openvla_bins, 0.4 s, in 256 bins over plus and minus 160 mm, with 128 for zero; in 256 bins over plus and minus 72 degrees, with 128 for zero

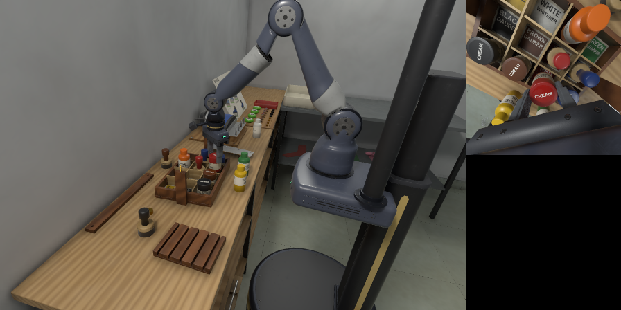R -70 8 1006, -4 89 45, -59 -39 71, 50. Base. Camera 564, 5 -89 -45

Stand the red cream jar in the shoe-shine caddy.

127 151 139 128 128 128 92 128 128 128
